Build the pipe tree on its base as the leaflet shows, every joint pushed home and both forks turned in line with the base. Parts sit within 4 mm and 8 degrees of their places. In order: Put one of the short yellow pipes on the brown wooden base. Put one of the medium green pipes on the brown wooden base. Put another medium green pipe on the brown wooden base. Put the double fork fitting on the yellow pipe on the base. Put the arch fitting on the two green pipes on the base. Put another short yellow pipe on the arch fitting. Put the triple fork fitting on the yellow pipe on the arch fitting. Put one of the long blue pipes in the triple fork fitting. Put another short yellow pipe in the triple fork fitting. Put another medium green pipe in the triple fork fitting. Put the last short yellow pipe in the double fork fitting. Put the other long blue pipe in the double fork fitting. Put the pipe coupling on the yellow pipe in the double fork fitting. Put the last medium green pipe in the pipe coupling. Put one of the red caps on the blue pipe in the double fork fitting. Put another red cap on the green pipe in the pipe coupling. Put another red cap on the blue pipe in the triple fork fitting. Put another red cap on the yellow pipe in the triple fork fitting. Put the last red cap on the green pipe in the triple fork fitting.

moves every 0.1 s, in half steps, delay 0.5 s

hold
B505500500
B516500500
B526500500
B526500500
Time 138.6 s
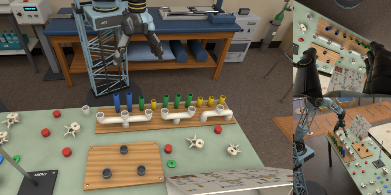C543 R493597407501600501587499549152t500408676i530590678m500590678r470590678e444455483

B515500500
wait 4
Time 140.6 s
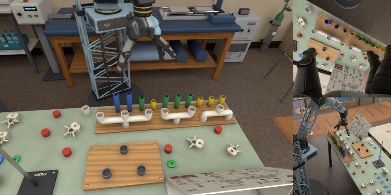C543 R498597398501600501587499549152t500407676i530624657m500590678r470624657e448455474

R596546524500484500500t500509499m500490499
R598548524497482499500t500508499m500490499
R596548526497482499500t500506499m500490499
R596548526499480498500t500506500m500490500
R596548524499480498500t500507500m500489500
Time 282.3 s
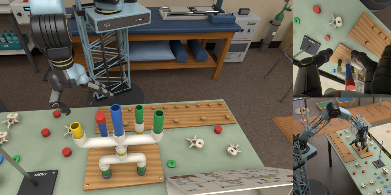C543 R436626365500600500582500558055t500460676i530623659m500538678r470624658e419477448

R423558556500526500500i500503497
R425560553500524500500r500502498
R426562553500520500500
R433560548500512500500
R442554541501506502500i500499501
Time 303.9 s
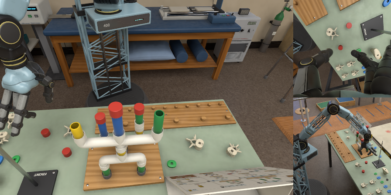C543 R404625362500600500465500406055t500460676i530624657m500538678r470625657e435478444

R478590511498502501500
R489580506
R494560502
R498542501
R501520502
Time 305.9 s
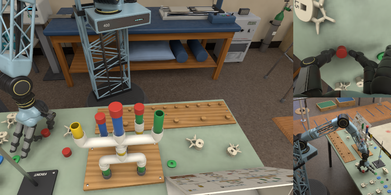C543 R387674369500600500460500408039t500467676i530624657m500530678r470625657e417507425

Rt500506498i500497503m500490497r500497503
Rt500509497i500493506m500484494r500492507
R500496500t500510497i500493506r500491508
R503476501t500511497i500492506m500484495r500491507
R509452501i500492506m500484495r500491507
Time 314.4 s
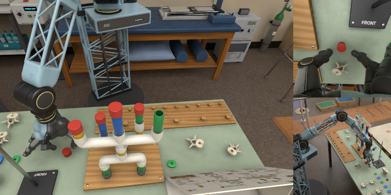C543 R419666346500600501401500489056t500460676i530624657m500539678r470625657e452513419

R501528497
R501528497t500505500m500495500
R500524500t500505500m500495500
R500520500t500505500m500495500
R500510500t500505500m500495500
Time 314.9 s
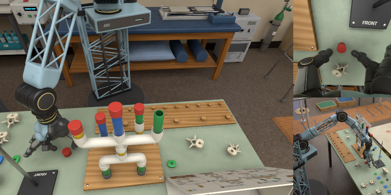C543 R419668346500600500401500489055t500460676i530624657m500538678r470625657e452514419

Rt500505500m500495500
Rt500505500m500495500
Rt500505500m500495500
Rt500505500m500495500
Rt500502499i500499501m500496499r500499501
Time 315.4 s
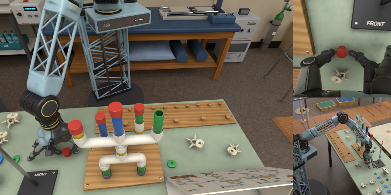C543 R419674345500600500401500489040t500467676i530624657m500530678r470625657e451519417

Rt500506498i500494505m500490497r500494505
Rt500510496i500493506m500484494r500493506
R500496500i500492506r500493506
R500478500t500511497i500492506m500484495r500492506
R501454502i500492506r500492506
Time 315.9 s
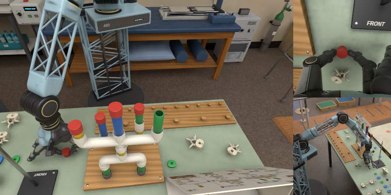C543 R420674345500600500401500489031t500472676i530624657m500526678r470625657e451519417

R501430502i500492505r500492506
R502412499500498500500i500492505r500492505
R504402499500494500500i500492505m500483494r500492505
R506396500500490500500i500492505
R510394499502486499500i500492505r500494504
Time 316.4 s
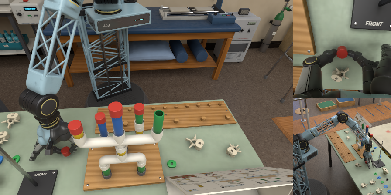C543 R419671345500600500401500489028t500473675i530615665m500525678r470615665e451518417

R513394496502484499500i500493504r500495503
R517396495502484499500
R522398495502482499500r500499500
R528398495503482501500
R532400494501482502500i500499500r500499500
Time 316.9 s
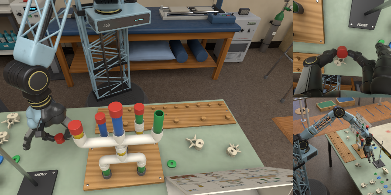C543 R421646345500600499401500483028t500473676i530603673m500525678r470604672e453501426

R539402490500480500500r500497501
R545406490502480499500
R555412487502480499500i500498501r500496501
R563418486502478499500
R572426483502478499500
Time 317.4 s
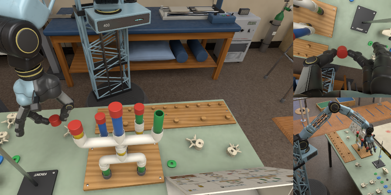C543 R427617344500600499406500467028t500473676i530597676m500525678r470600674e456486437

R580436481502480499500
R588442479500480500500
R590446480500480500500
R590450480500482500500
R592452479500482500500
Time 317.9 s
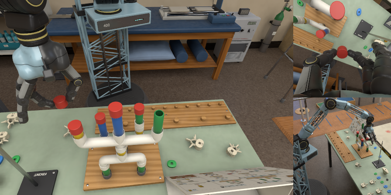C543 R441593341500600499414500449028t500473676i530595676m500525678r470595676e459477446

R592452479500482500500
R592452479500484500500
R592456479502486499500
R596464478501486497500
R598482477499488498500
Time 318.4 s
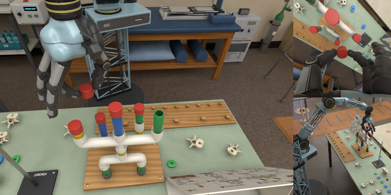C543 R465578336500600499425499434028t500473676i530594677m500525678r470595676e466477448

R596504478500492500500
R574534483500496500500
R547558489
R522556495
R506540498
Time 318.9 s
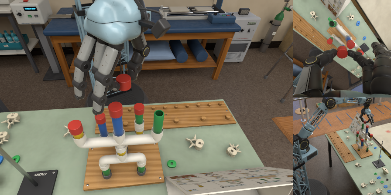C543 R491566330500600500435500424028t500473676i530594677m500525678r470595676e474482445

R500520500
hold
hold
hold
R512502498
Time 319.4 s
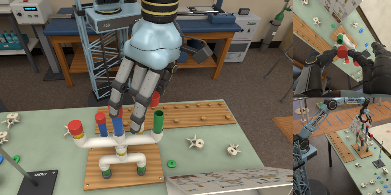C543 R505577327500600500437500422028t500473676i530594677m500525678r470595676e482491440

R522506495498500501500
R525516494
R520522496
R510524499498498501500
R504520501
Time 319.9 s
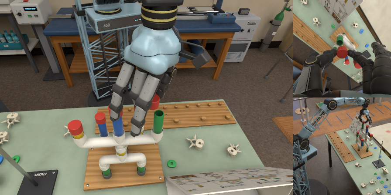C543 R505578327500600500437500422028t500473676i530594677m500525678r470595676e482492440

R501518502500500500500
R498518501
R499520498
R500518500
R500518500
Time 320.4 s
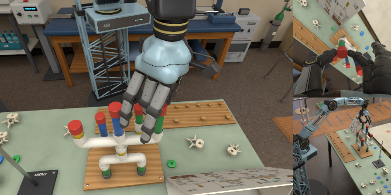C543 R510583326500600499438499422028t500473676i530594677m500525678r470595676e485495439

R500516500
hold
hold
hold
hold
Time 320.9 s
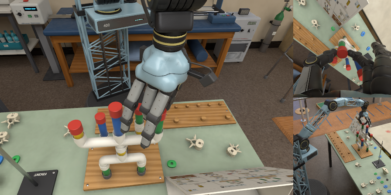C543 R510588326499600499438499422028t500473676i530594677m500525678r470595676e485496438

Rt500505499m500491498
R500496500t500499500m500499500
Rm500501500
hold
Rt500499500m500501500
R498496501i500502499r500502499
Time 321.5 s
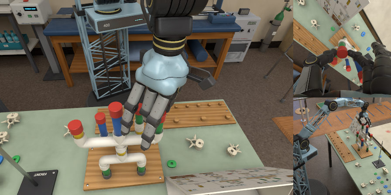C543 R510590326500600499438499422028t500473676i530594677m500525678r470595676e485496438

R498480501t500495500i500504498m500505500r500504498
R499460504t500491500i500517491m500509500r500516492
R498444526t500489500i500522487m500511500r500520489
R495438552i500520487r500516490
R491444578i500512491r500514489
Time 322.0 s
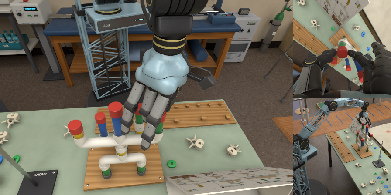C543 R510590326499600499438499422033t500471676i530594677m500527678r470595676e485496438

R490456593i500509493r500510492
R490464600502500499500i500506495r500508494
R490466602r500504497
R490468602i500502498
R490470602504500501500
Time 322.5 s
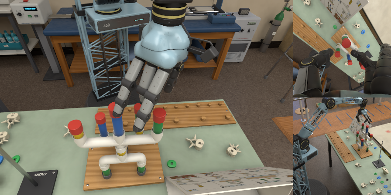C543 R509577334500600498438499422054t500461676i530617664m500538678r470615665e484488444

R490476593r500501499
R490482581i500502498
R492492561
R496500541
R498502520
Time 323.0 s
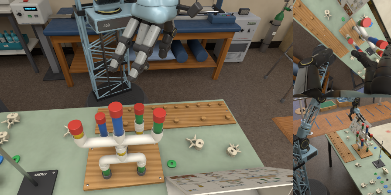C543 R507568361500600498437499422056t500460676i530624658m500539678r470624658e480466467

hold
R500500500
hold
hold
hold
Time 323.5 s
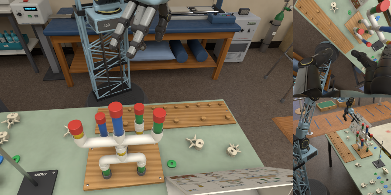C543 R504565378500600499437500422056t500460676i530623659m500539678r470625657e474456483

hold
hold
hold
hold
hold
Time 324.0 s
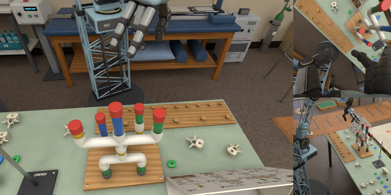C543 R504565378500600500437500422056t500460676i530623659m500539678r470625657e474455483

hold
hold
hold
hold
hold
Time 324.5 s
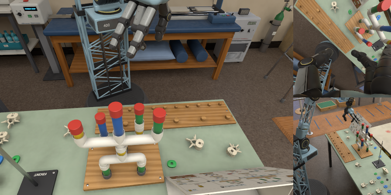C543 R504565378500600500437500422056t500460676i530623659m500539678r470625657e474456483

done
